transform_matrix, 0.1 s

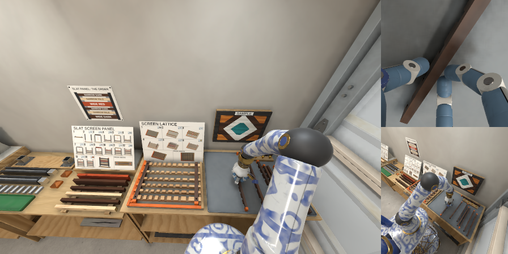R 463 -111 33, -1 0 -100, -1 100 0, 14, tips 0 -28 147, 8 4 147, -7 4 147. Base. Camera 27 154 748, 80 3 -60, 4 -100 0
matrix: -1.000 -0.006 -0.008 0.463 -0.006 1.000 0.000 -0.111 0.008 0.000 -1.000 0.033; gripper: 0.014; thumb: 0.000 -0.028 0.147; index: 0.008 0.004 0.147; middle: -0.007 0.004 0.147
base: 0.000 0.000 0.000

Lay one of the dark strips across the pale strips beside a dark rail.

matrix: -1.000 -0.006 -0.007 0.463 -0.006 1.000 0.000 -0.112 0.007 0.000 -1.000 0.031; index: 0.007 0.004 0.146
